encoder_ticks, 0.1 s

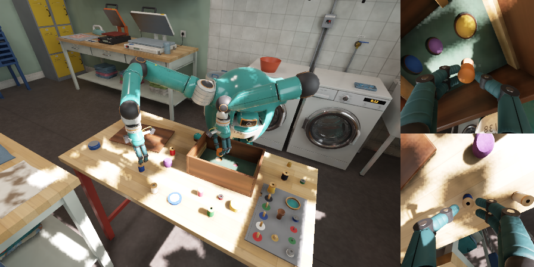R joints 103 131 -91 115 106 -75 -25, 318 -536 78, 2 2 -100, 87 49 2, 30, tips 0 -24 145, 12 23 147, -12 23 147. L joints 145 12 -92 97 -67 68 -46, 290 -173 77, 2 1 -100, -91 -42 -3, 23, tips 0 21 145, 12 -20 146, -12 -19 146. Torso joints 394. Base. Camera 986 -364 679, -81 11 -58, 11 99 3
3222,3536,1008,3352,3260,1196,1761,30,0,-24,145,12,23,147,-12,23,147,3693,2181,1001,3151,1291,2823,1524,23,0,21,145,12,-20,146,-12,-19,146,394,0,0,2048

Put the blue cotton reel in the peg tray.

3213,3532,995,3353,3252,1217,1761,29,0,-24,145,12,23,147,-12,23,147,3693,2181,1001,3151,1291,2824,1524,8,0,11,142,12,-12,144,-12,-13,144,394,0,0,2048
